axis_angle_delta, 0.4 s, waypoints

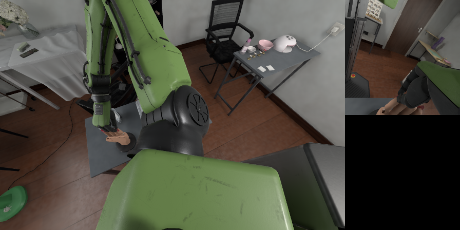R 349 -231 979, -6 11 -99, -6 99 12, 0, tips 15 42 124, 18 54 125, 7 45 63, -10 43 56. Base. Head -82 60. Camera 59 -66 1467, 7 -49 -87, -99 -14 0

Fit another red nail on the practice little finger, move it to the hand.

position: 0.1 -0.3 -0.6; rotation: -0.45 -0.70 -0.56 0.6; thumb: 0.4 1.7 -0.7; index: 0.2 -1.5 -0.6; middle: 0.0 0.0 0.0; ring: 0.0 0.0 0.0
base: 0.0 0.0 0.0
head: 0.2 0.0
